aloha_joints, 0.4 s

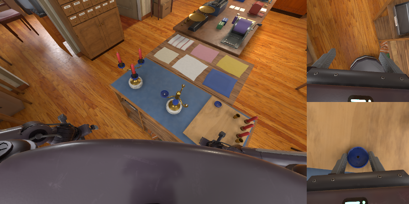R joints 44 72 -120 114 5 -51 -58, 260 -329 786, 33 -18 -92, -47 -88 0, 53. L joints 50 107 -105 136 -25 -40 -48, 233 393 922, 25 18 -95, 57 -82 -1, 110. Torso joints 850. Base. Camera 118 6 1543, 48 4 -87, 8 -100 0
[0.865, 1.863, -1.839, 2.382, -0.434, -0.701, -0.838, 1.00, 0.772, 1.256, -2.096, 1.992, 0.079, -0.888, -1.006, 0.48, 0.850, 0.000, 0.000, 0.000]

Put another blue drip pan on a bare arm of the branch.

[0.865, 1.863, -1.840, 2.382, -0.432, -0.701, -0.839, 1.00, 0.786, 1.288, -2.085, 2.030, 0.052, -0.895, -1.012, 0.46, 0.850, 0.000, 0.000, 0.000]
